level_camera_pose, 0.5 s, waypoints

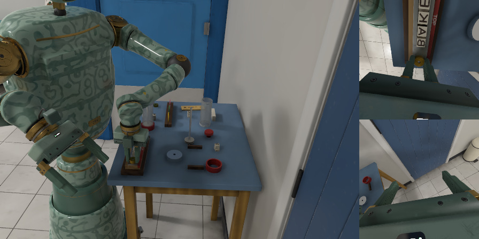R -194 450 514, 72 63 -28, -36 0 -93, 110. L -147 661 839, 0 100 0, 99 0 -17, 22. Base. Camera 717, 2 51 86, 100 -3 0
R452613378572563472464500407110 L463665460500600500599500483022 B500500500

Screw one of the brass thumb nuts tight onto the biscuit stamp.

R452612378 L463665460501600500525500403000
